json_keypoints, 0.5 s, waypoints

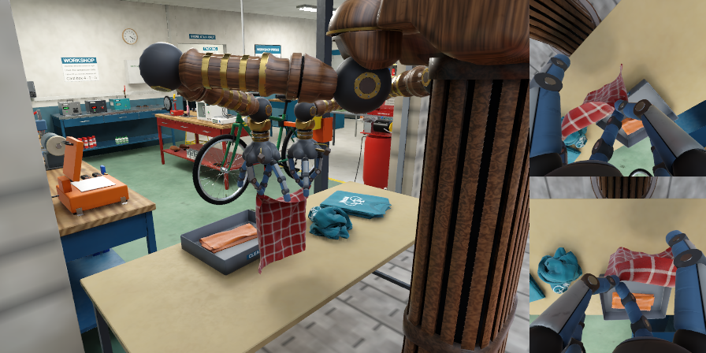R 510 -80 352, 0 0 -100, 74 67 0, 0, tips 0 -9 178, 116 0 177, -1 9 179, -116 0 177. L 524 138 375, 0 0 -100, -3 100 0, 0, tips 0 5 178, 116 0 177, -11 -4 181, -115 0 177. Base. Camera -339 953 789, 69 -66 -29, -70 -72 -3
{"right": {"points": [510.6, -80.1, 471.6, 502.8, -86.9, 351.6, 517.7, -73.6, 351.6], "thumb": [0.0, -8.9, 178.2], "index": [116.1, 0.0, 176.9], "middle": [-1.4, 8.5, 178.6], "ring": [-116.0, 0.0, 176.7]}, "left": {"points": [524.6, 138.0, 495.3, 524.1, 147.8, 375.3, 524.6, 127.8, 375.3], "thumb": [0.0, 5.4, 177.9], "index": [115.6, 0.1, 177.3], "middle": [-10.5, -4.5, 180.9], "ring": [-115.0, 0.0, 176.7]}, "base": [0.0, 0.0, 0.000]}

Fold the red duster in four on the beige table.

{"right": {"points": [503.9, -80.3, 474.3, 496.6, -87.1, 354.3, 511.4, -73.8, 354.3], "thumb": [0.0, 19.4, 156.6], "index": [116.2, 0.0, 177.1], "middle": [-0.2, -32.5, 143.7], "ring": [-115.6, 0.0, 176.8]}, "left": {"points": [517.8, 137.8, 498.1, 517.7, 147.6, 378.1, 518.3, 127.6, 378.1], "thumb": [0.0, -22.8, 156.4], "index": [115.5, 0.1, 177.3], "middle": [-0.1, 42.4, 142.8]}, "base": [-93.4, 22.5, -0.041]}
